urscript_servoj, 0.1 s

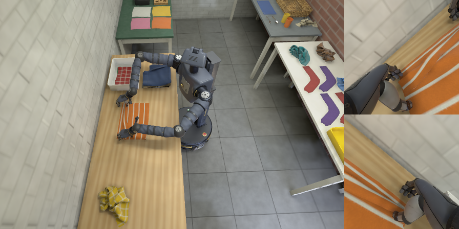R joints 101 32 -121 93 51 -65 100, 650 -202 21, 9 -4 -99, 91 -39 10, 52, tips 15 13 125, 21 80 125, 4 80 125, -13 81 122, -27 83 109. L joints 80 27 -86 65 75 -43 11, 725 113 29, 9 -5 -100, -86 50 -10, 72, tips 15 -3 124, 21 -91 125, 4 -91 125, -12 -91 122, -28 -93 108. Torso joints 588. Base. Camera 671 877 1423, -23 -48 -85, -89 45 -1
servoj([1.7653, 0.5649, -2.1141, 1.6169, 0.8972, -1.1293, 1.7489]) # right
rq_move(117) # right
set_thumb([0.015, 0.013, 0.125]) # right
set_index([0.021, 0.080, 0.125]) # right
set_middle([0.004, 0.080, 0.125]) # right
set_ring([-0.013, 0.081, 0.122]) # right
set_little([-0.027, 0.083, 0.109]) # right
servoj([1.4025, 0.4788, -1.5057, 1.1318, 1.3138, -0.7583, 0.1870]) # left
rq_move(63) # left
set_thumb([0.015, -0.003, 0.124]) # left
set_index([0.021, -0.091, 0.125]) # left
set_middle([0.004, -0.091, 0.125]) # left
set_ring([-0.012, -0.091, 0.122]) # left
set_little([-0.028, -0.093, 0.108]) # left
set_torso([0.588])
set_base([0.000, 0.000, 0.0000])

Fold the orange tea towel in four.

servoj([1.7628, 0.5635, -2.1112, 1.5969, 0.9030, -1.1195, 1.7331]) # right
set_little([-0.028, 0.083, 0.109]) # right
rq_move(62) # left
set_base([0.000, 0.000, -0.0003])
